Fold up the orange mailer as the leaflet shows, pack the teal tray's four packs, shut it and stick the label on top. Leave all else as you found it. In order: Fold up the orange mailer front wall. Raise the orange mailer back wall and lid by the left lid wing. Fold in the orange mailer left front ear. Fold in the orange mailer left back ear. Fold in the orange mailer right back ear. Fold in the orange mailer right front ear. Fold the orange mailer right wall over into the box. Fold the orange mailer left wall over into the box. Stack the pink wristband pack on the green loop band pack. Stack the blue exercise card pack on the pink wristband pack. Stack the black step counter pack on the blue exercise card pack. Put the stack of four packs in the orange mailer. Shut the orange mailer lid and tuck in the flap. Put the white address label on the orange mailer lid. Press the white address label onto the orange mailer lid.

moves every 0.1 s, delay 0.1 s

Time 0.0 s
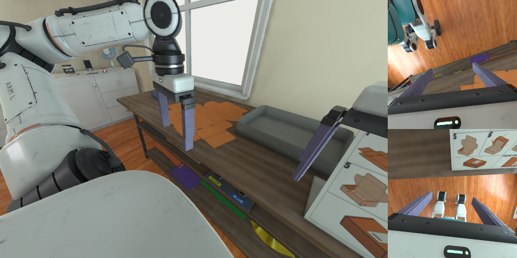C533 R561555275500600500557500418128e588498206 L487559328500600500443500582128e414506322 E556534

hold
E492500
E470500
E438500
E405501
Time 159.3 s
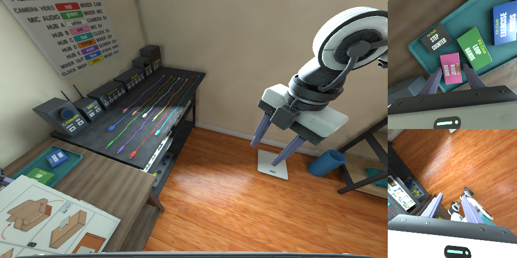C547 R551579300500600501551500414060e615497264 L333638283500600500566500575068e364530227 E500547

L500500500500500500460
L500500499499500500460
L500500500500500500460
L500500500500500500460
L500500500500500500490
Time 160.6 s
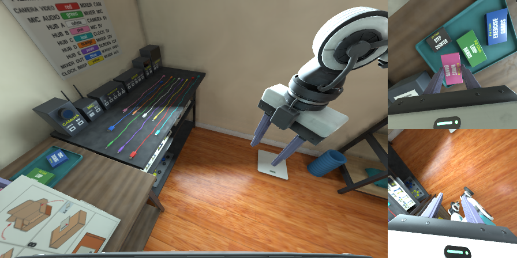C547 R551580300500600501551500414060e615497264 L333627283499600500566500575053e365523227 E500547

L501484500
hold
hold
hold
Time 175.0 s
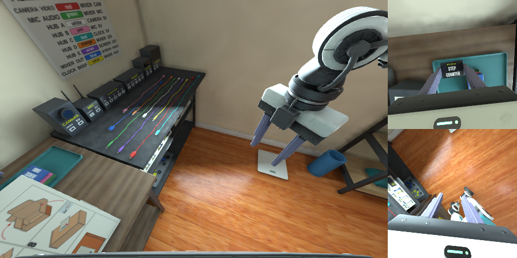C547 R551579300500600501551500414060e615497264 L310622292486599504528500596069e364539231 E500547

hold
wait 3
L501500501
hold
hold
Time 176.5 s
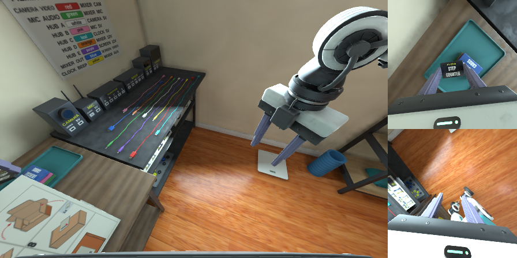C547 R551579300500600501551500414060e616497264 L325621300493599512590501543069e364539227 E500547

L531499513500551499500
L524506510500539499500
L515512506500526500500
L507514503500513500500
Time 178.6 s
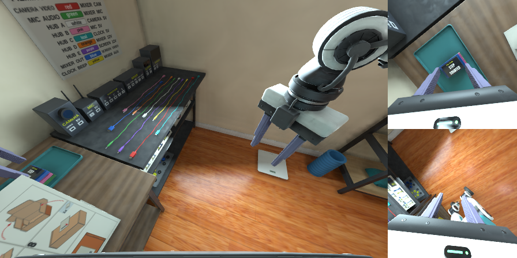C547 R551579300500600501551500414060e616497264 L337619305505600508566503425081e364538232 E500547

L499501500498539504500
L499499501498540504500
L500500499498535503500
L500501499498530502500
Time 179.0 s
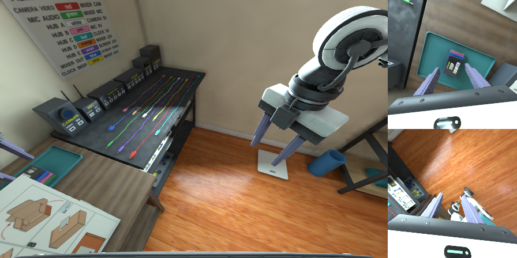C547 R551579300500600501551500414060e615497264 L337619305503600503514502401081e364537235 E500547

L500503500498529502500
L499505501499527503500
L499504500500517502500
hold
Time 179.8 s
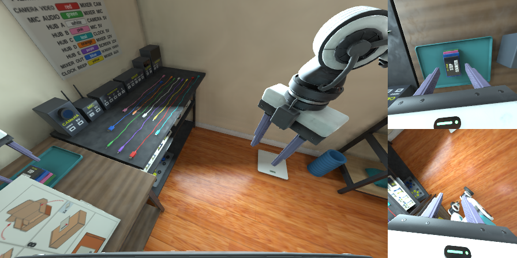C547 R551579300500600501551500414060e615497264 L337621305500600500471500404081e364537236 E500547

L499523499
L500524500
L500523500
L500520500500501500495
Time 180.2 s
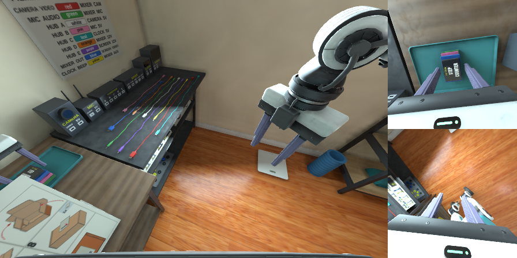C547 R551579300500600501551500414060e615497264 L337630304500600500471500404078e365538239 E500547

L499516500
L500512500500500500500
L500508500
L500505500
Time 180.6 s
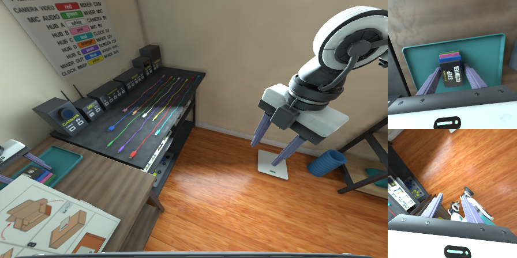C547 R551579300500600501551500414060e615497264 L337637304500600500471500404073e366540241 E500547

L500502500
L500501500
L500500500500500500460
L500500500500500500460
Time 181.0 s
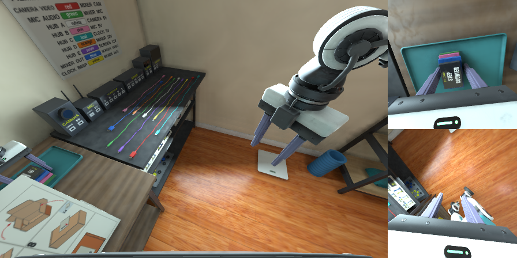C547 R551579300500600501551500414060e615497264 L337638304500600500471500404073e366540242 E500547

L500500500500500500460
L500500500500500500460
L500499500500500500490
L500496500500500500490
L500492500500500500490
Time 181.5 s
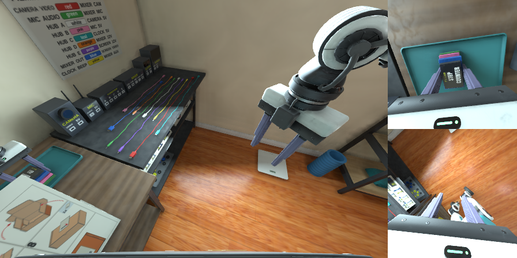C547 R551579300500600501551500414060e615497264 L337638304500600500471500404057e366540242 E500547

L500484500
L500477500
L500470500
L500469500
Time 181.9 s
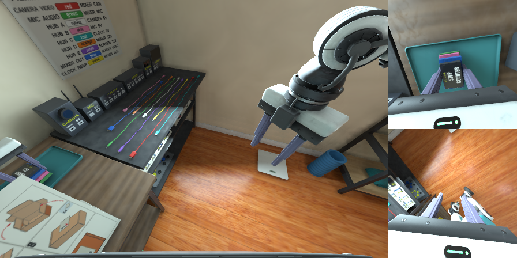C547 R551579300500600501551500414060e616497264 L337632304500600500471500404057e365539239 E500547

L500480500
L501493500
L500499500
hold
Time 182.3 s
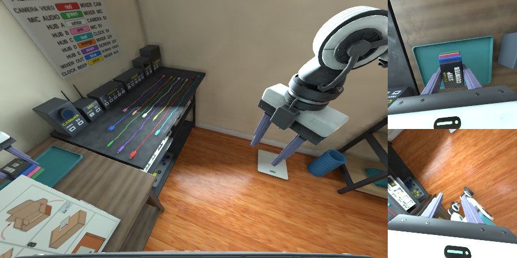C547 R551579300500600501551500414060e615497264 L337623304500600500471500404057e365538237 E500547

L500498500
L500492500
L500483500
L502468500
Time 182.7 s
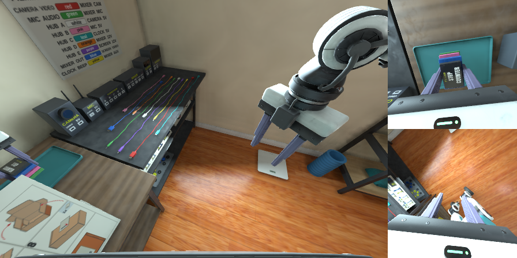C547 R551579300500600501551500414060e616497264 L337622304500600500471500404057e365538237 E500547

L506458501
L519460504500501500500
L533469507500502500500
L545478509499503500500
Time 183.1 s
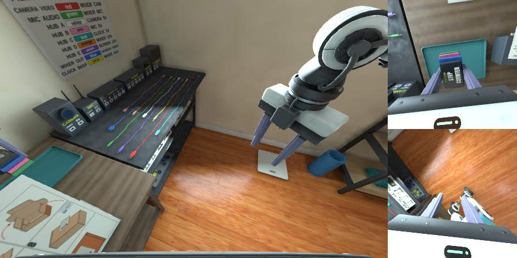C547 R551579300500600501551500414060e616497264 L340607305500600500470500404057e364537234 E500547

L553484511499504499500
L556487513500504499500
Re500500500 L557488514500504499500e502492513
L556488515500503499500e504489519
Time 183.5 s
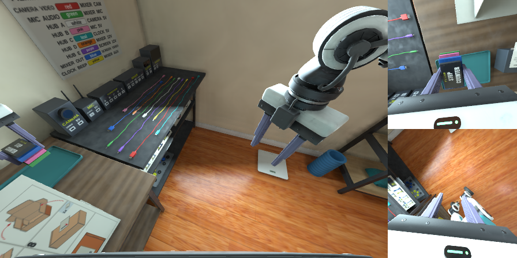C547 R551579300500600501551500414060e615497264 L362599310499600500466500406057e364536235 E500547

L556488517500503499500
L556490515499503499500
L555489513500503499500
L554489508500503499500
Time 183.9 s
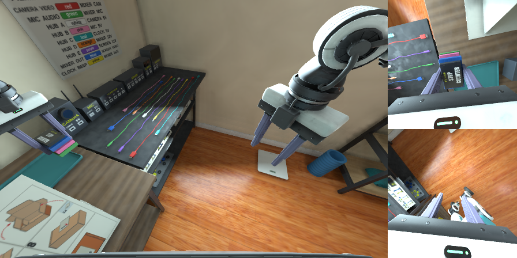C547 R551579300500600501551500414060e615497264 L386594316499600499461499408057e367531245 E500547

L554488502500503499500
L554488494500503499500e508489517
L553488488500503499500e508488515
L552488482500503499500e508490514
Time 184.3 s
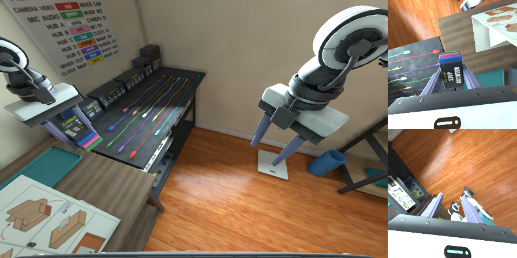C547 R551579300500600501551500414060e615497264 L409589317500600500457499410057e370527254 E500547

L552487477500503499500e509489514
L552487475500503500500
L551488476
L547489478499502499500
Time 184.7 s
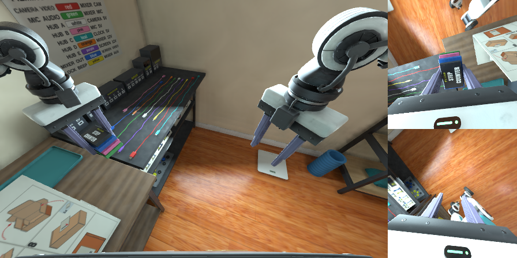C547 R551580300500600501551500414060e615497264 L432584309499600500453500412057e375522261 E500547

L540491481499502499500
L529493486e513488513
L518495492500501499500
L508497497
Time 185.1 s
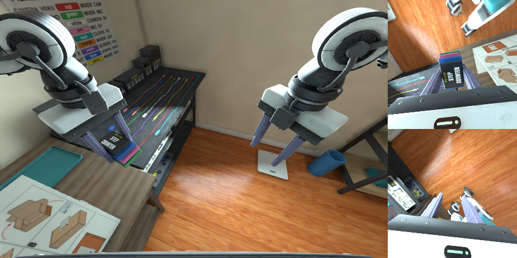C547 R551580300500600501551500414060e615497264 L449580300499600500451499413057e382517269 E500547

L502499499
hold
hold
B499500499
B492500493
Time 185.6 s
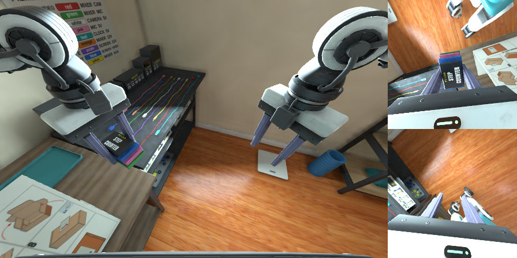C547 R551580300500600501551500414060e615497264 L451580300500600500451500413057e382516270 E500547

B479500482
B465501469
L501498497 B453502458
R501499497 B445502451
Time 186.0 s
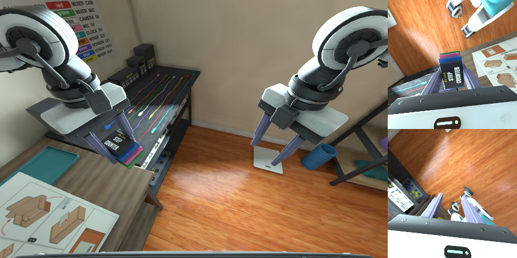C547 R551580299500600500550500414060e615497263 L451580299500600499451499413057e382516269 E500547

B441503447
B441503447
L500499500 B445503451
B454502458
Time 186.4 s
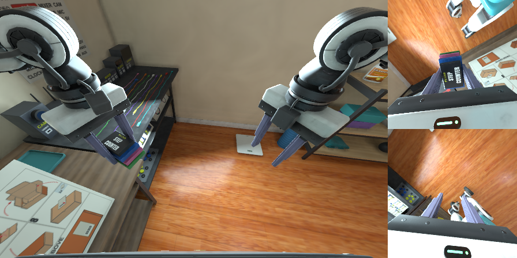C547 R551580299500600501551501414060e616497264 L451580300500600500451500413057e382516270 E500547

B465501467
B478501479
B491500492
R499501503 L498501501 B497500500
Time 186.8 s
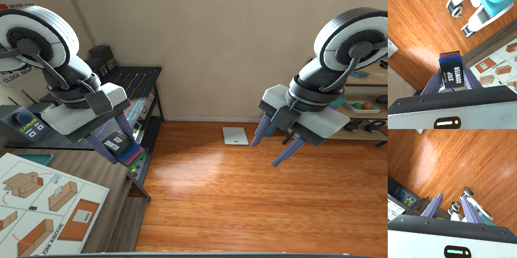C547 R551579300500600501551501414060e616497264 L451579300499600500451500413057e382516271 E500547

R499501503 B494500501
B487500500
B481500500
B475500500
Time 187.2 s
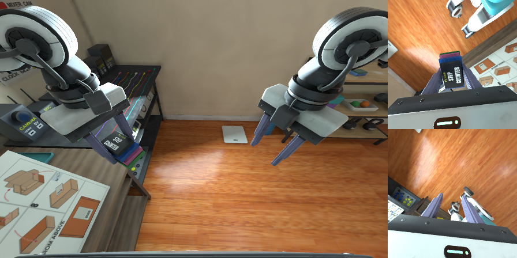C547 R551580300500600500550500414060e616497264 L451580299500600499451499413057e382516269 E500547

B470500500
B465500499
B461500499
B457500500
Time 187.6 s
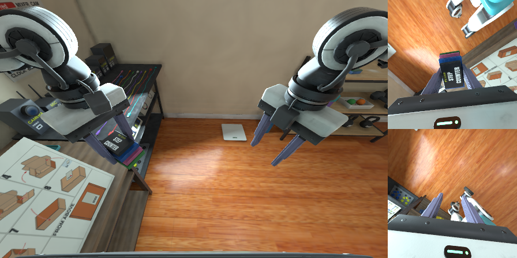C547 R551580300500600500551500414060e616497264 L451580299500600500451500413057e382516270 E500547

B453500500
B449500500
B445500500
B441500500
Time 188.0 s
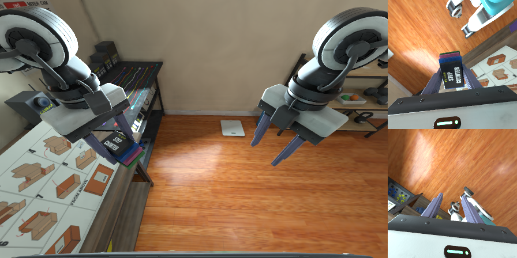C547 R551580300500600501551500414060e616497264 L451580299500600500451500413057e382516270 E500547

B438500500
B436500500
B433500500
B431500499
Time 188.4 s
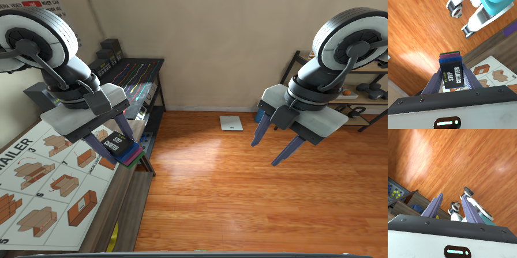C547 R551580300500600501551500414060e616497264 L451580300500600500451500413057e382516270 E500547

B429500499
B428500500
B426500500
B426500500
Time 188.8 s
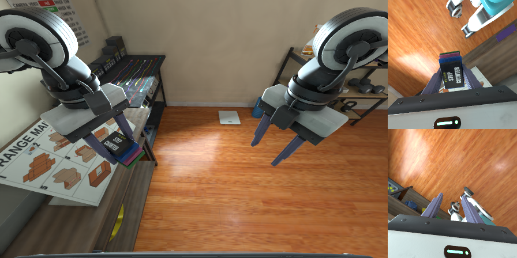C547 R551580300500600501551500414060e615497264 L451580300500600500451500413057e382516270 E500547

B426500500
B426500500
R500500500 B426500499
B427500499
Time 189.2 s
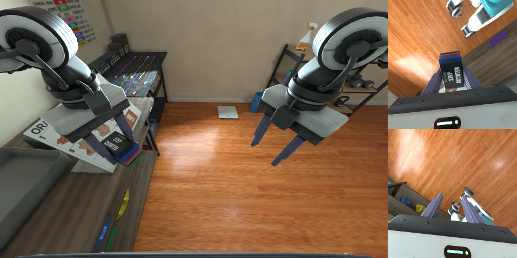C547 R551580300500600501551500414060e615497264 L451580300500600500451500413057e382516270 E500547

B428500500
B430500500
B432500500
B434500500
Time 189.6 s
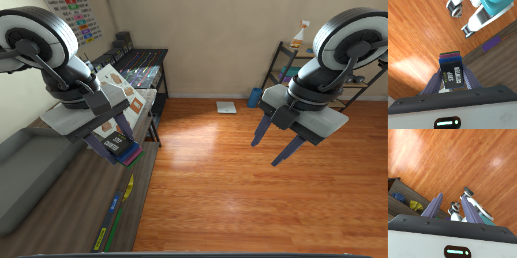C547 R551580300500600501551501414060e616497264 L451580300500600500451500413057e382516270 E500547

B437500500
B440500500
B444500500
B448500500
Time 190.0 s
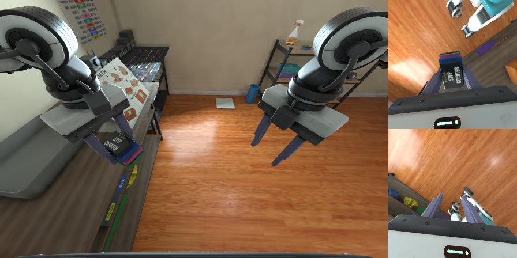C547 R551580300500600501551501414060e616497264 L451580300500600500451500413057e382516270 E500547

B451500499
B455500499
B460500500
B465500500
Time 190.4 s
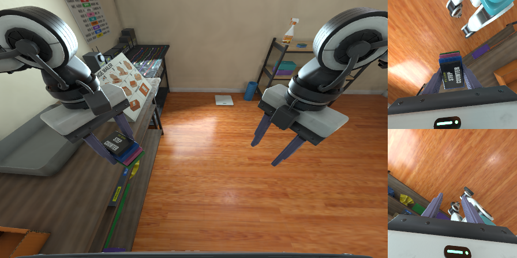C547 R551580300500600501551501414060e616497264 L451580300500600500451500413057e382516270 E500547

B469500500
B474500500
B479500500
B484500500
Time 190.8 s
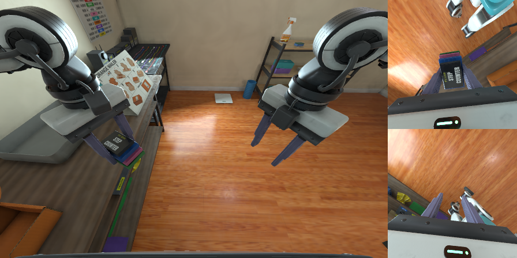C547 R551579300500600501551501414060e616497264 L451580300500600500451500413057e382516270 E500547

B490500500
B495500500
B500500502
B502500508
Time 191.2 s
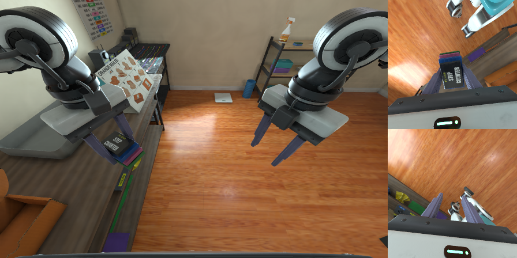C547 R551579300500600501551501414060e616497264 L451580300500600500451500413057e382516270 E500547

B504500515
B505500522
B507500529
B508500536
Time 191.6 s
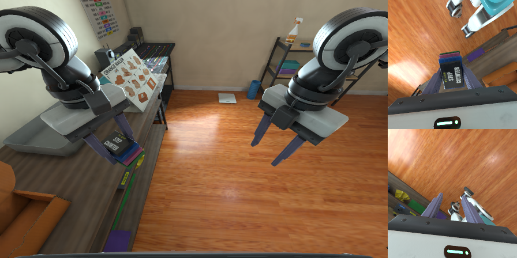C547 R551580300500600501551501414060e615497264 L451580300500600500451500413057e382516270 E500547

R499500501 B510501542
B511501548
B513501554
B514501559
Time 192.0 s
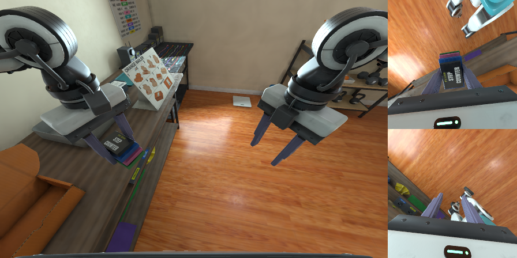C547 R551580300500600501551500414060e615497264 L451580300500600500451500413057e382516270 E500547

B515501564
L499499500 B516501568
B517501572
B518501576
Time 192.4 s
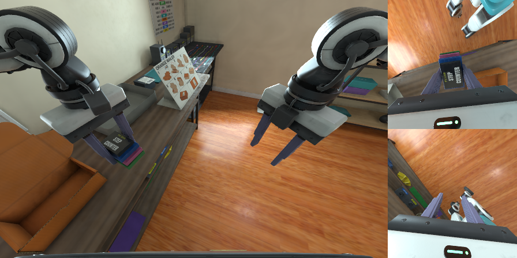C547 R551580300500600501551500414060e615497264 L451580300500600500451500413057e382516270 E500547

R499500500 B519501579
L500500499 B520501581
B520501583
B520502584
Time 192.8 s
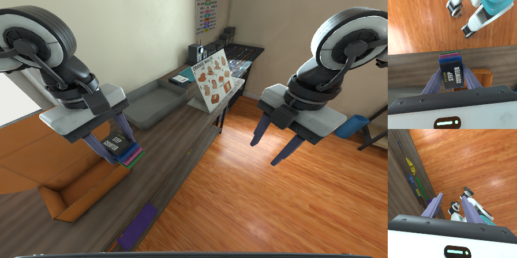C547 R550580300500600501551500414060e615497264 L451580299500600500451500413057e382516270 E500547

B520502584
B520502584
B520501583
B519501581
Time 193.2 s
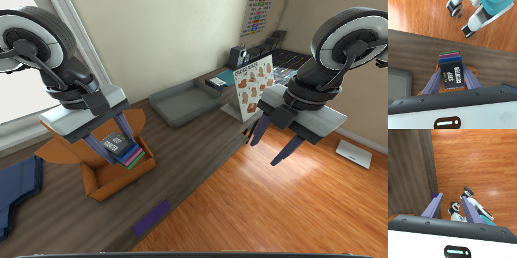C547 R550580300500600500551500414060e615497264 L451580299500600500451500413057e382516270 E500547

B519501580
B518502578
B518502574
B517501570
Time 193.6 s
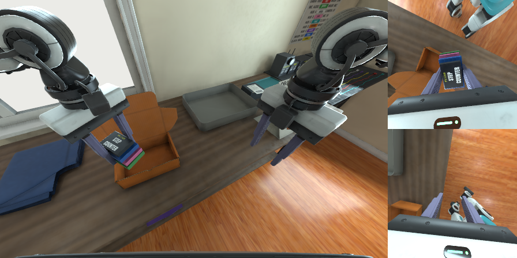C547 R550580300500600500551500414060e615497264 L451580299500600500451500413057e382516270 E500547

L500499500 B516501566
B514501562
B513501557
B512500551
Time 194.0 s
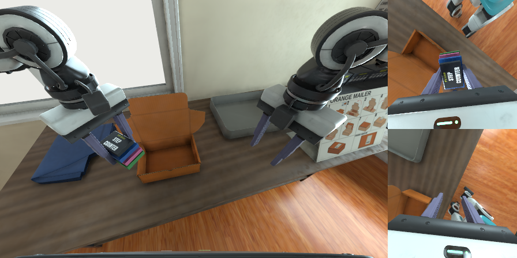C547 R550580300500600500551500414060e615497264 L451580299500600500451500413057e382516270 E500547

R501500499 B511500545
B510500539
B508500532
B506500525
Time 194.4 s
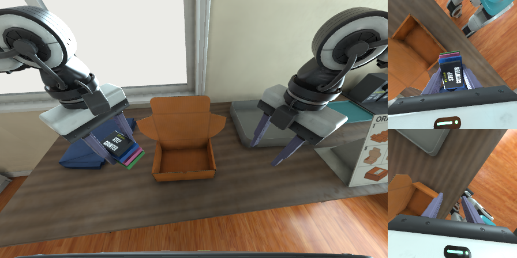C547 R551580300500600500551500414060e615497264 L451580299500600500451500413057e382516270 E500547

R501500500 L501499500 B504500518
B503500512
L501500500
hold
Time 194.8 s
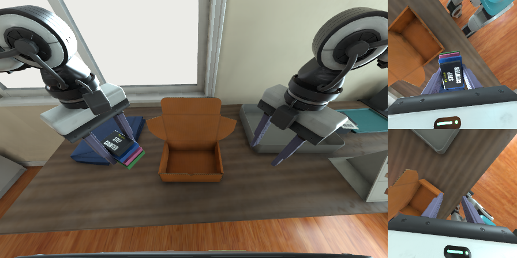C547 R551580300500600501551500414060e615497264 L451580299500600500451500413057e382516270 E500547

hold
L500499500
hold
hold
hold
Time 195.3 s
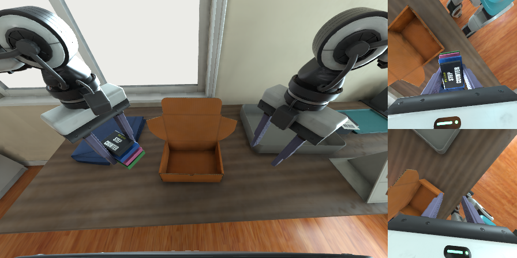C547 R551580300500600501551500414060e615497264 L451580300500600500451500413057e382516270 E500547

R500502500 L500502500
R500508500e500508500 L500508500e500508500
R500517500e500517500 L500516500e500516500
R500523500e500522500 L500522500e500522500
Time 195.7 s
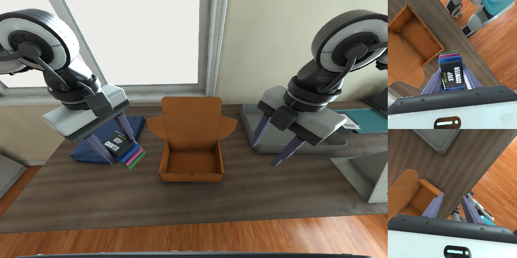C547 R551580300500600501551500414060e615496264 L451580300500600500451500413057e382515270 E500547

R500526500e500523501 L500525500e500524500
R500525500e500523501 L500525500e500523500
R500522500e500522501 L500522500e500522500
R500520500e500521500 L500519500e500520500
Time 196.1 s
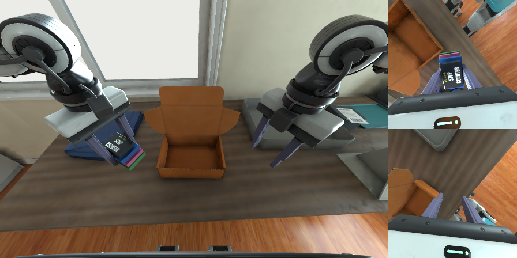C547 R551581300500600501551500414060e615496265 L451581300500600500451500413057e382515270 E500547

R500517500e500520499 L500517500e500519500
R500511500e500516497 L500511500e501515499
hold
hold
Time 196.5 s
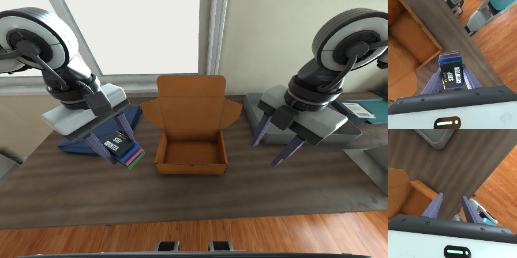C547 R551579300500600501550500414060e615497264 L451579300500600500451500413057e382515270 E500547

hold
hold
hold
L512502505500496500500
